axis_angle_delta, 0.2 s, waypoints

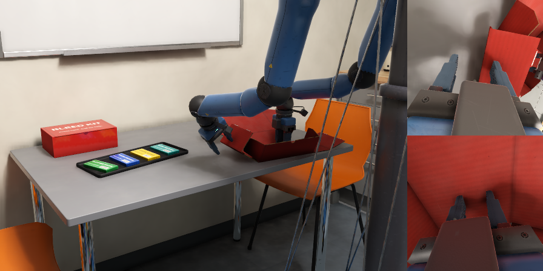R 476 -132 745, 0 0 -100, 99 -14 0, 39. L 509 147 791, 23 -61 -76, -11 -79 60, 60. Base. Camera -744 1088 1265, 80 -54 -27, -56 -83 0

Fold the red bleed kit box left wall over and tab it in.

right position: -0.1 0.0 -1.2; rotation: -0.20 0.19 0.96 0.2; gripper: 3.9
left position: 0.5 -1.7 0.4; rotation: -0.99 0.14 0.00 6.3; gripper: 6.6
base: 0.0 0.0 0.0
